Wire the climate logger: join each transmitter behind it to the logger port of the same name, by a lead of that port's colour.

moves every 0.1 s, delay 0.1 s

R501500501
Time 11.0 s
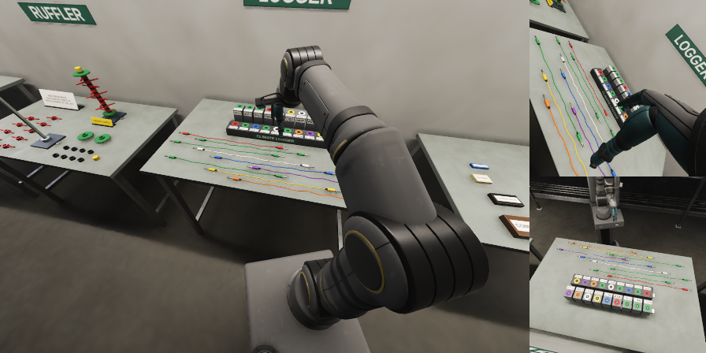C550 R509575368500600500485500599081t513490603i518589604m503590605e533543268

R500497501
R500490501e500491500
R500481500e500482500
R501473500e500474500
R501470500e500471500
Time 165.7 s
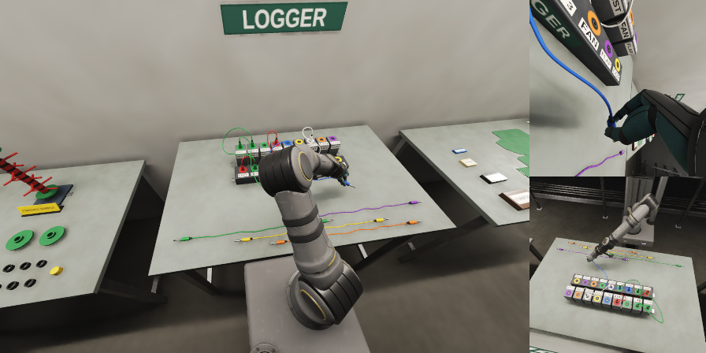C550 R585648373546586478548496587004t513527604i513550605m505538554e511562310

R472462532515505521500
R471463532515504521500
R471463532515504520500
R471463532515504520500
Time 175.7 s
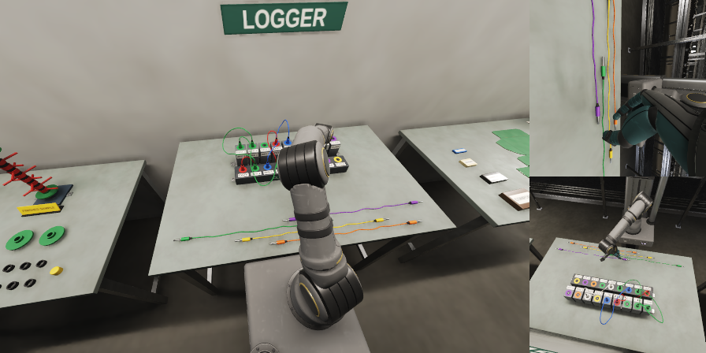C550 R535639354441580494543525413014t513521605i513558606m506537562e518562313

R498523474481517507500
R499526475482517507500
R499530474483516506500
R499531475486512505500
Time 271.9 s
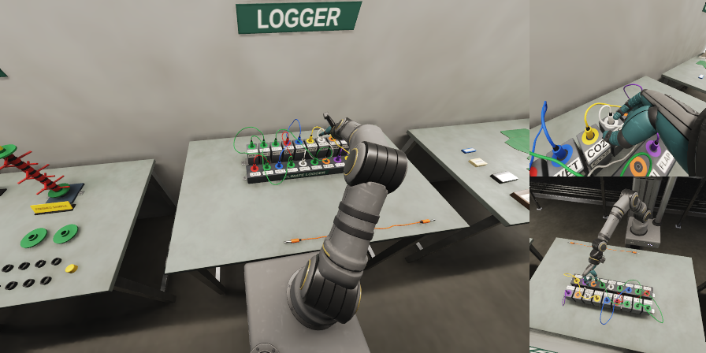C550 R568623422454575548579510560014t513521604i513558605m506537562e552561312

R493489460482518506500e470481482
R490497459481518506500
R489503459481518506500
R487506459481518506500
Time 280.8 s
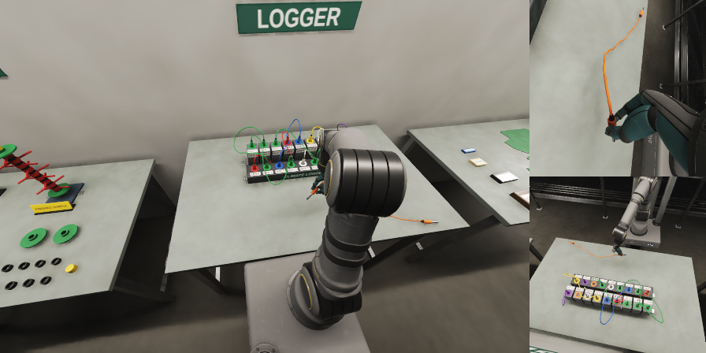C550 R549637354453588510576546454003t513529605i513551606m505538554e533547292

R515483530518483494500
R515483530519483493500
R515484530519483493500
R515485531519483493500
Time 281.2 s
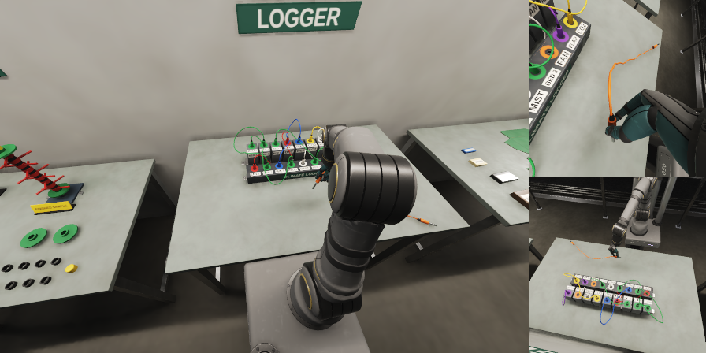C550 R554631364456588519586547478003t513529605i513551606m505538554e533546289

R516486531518483494500
R516487531518483494500
R517489532518483493500t501509497i502490497
R516491532519483493500t501511496i502489496m500500499
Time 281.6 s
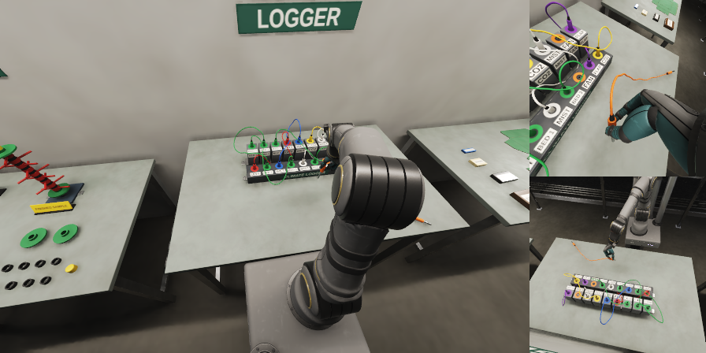C550 R559627374458586528590543504003t513529605i513551606m505538554e534545287

R517493533519483493500t501512496i502487496
R517494533519483494500t501513495i502486495
R518496533519483493500t501514495i502485495m500500499
R518499533518483493500t502515495i503484494
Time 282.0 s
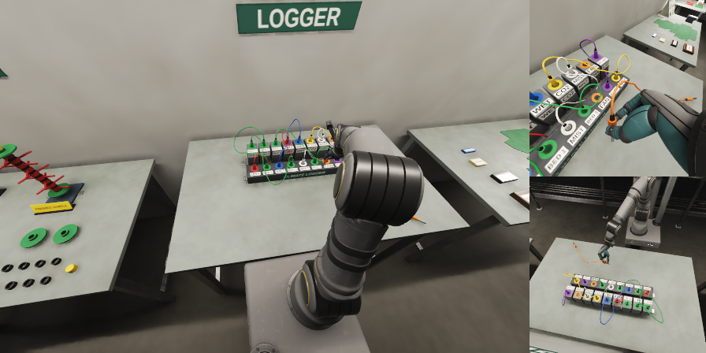C550 R563624384458583537590533529002t513530604i513551606m505538553e536546290

R518501533518483493500
R518504533518483493500t501514495
R519508534519483493500
R520513536518483494500
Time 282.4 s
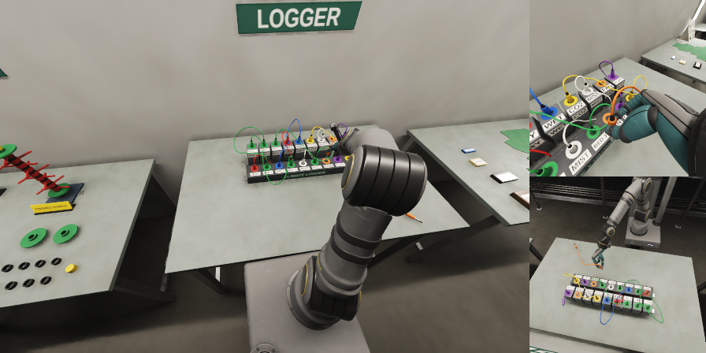C550 R569624395456578544584519551002t513530604i514551606m505538553e542548294

R521515537518485495500
R520520535514490497500
R518524529510494498500
R512525520
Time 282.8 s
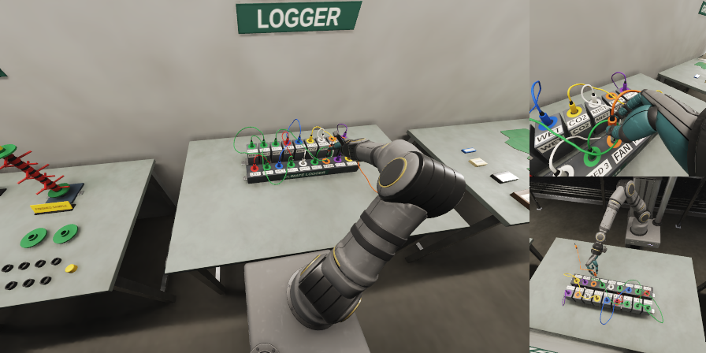C550 R574630406453573549574503567002t513530604i514551606m505538553e564558298

R506523511
R502515505t502512496i501487495
R500508502t501508498i500491497
Rt501507498i500492498m500500501
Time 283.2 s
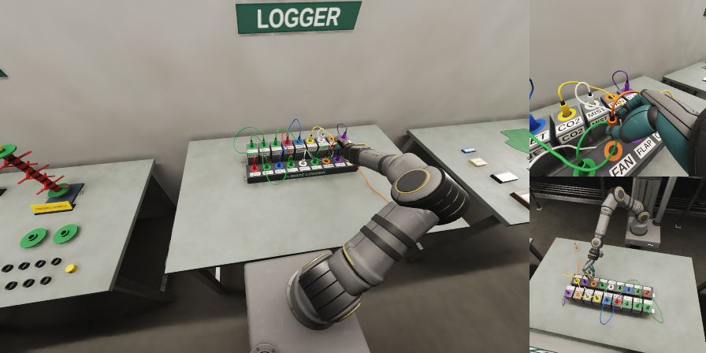C550 R577637411452571551573500568002t513530604i514551606m505538553e575567300

hold
hold
Rm500500501
hold
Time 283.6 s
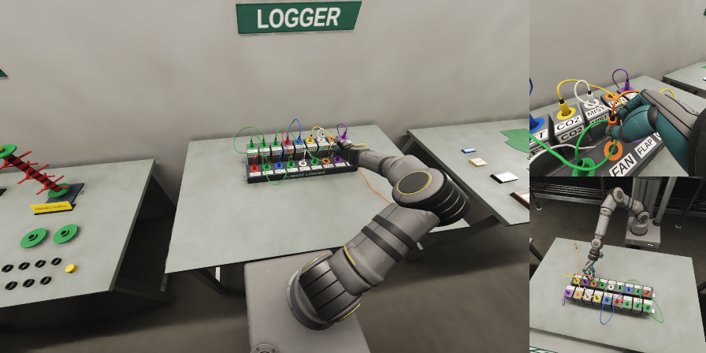C550 R577638411452571552573499568003t513529605i513551606m505538553e576568300

hold
R501506499
R501513498
R501517498i502490497
R501517499
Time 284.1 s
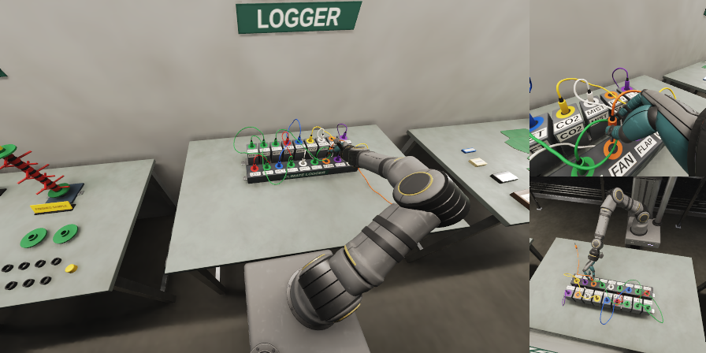C550 R577640411452571551573499568003t513529605i513551606m505538554e577570300

R500514499
R500511500
R500509500
R500508500
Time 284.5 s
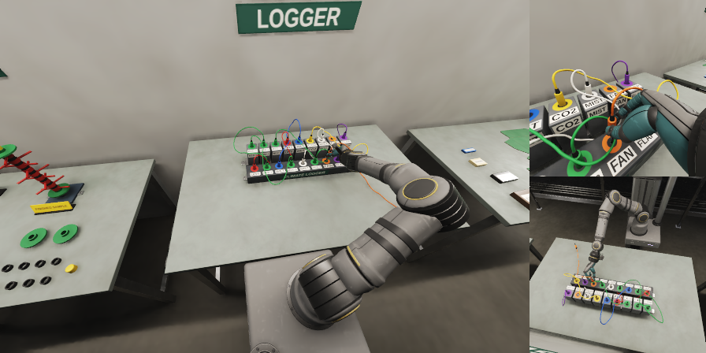C550 R578645411452571551573499568002t513529605i514551606m505538554e581574299

hold
hold
hold
hold
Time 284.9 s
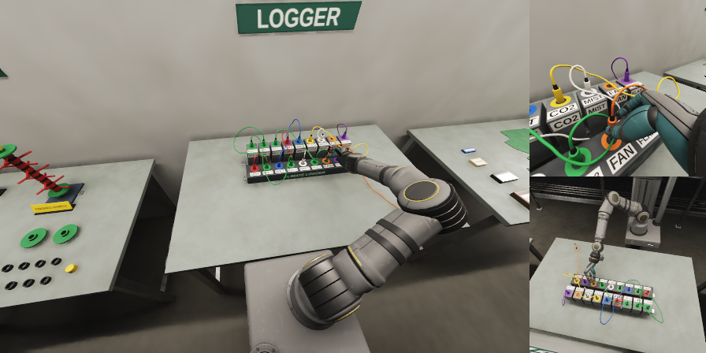C550 R578647411452571552573499568003t513529605i514551606m505538554e582576299

hold
hold
R499501501t500509497i501489496m500500501
R497503501t501515495i502483494
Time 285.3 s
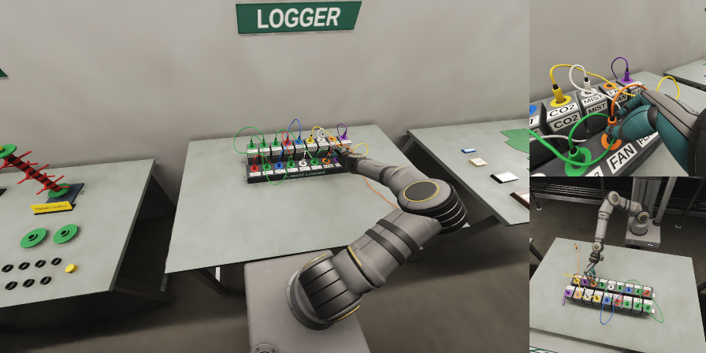C550 R578647410452571552573499568002t513529605i514551606m505538554e582576299

R497505501t502521492i504478491m500500499
R498507501
R499510500
R499512500m500500499
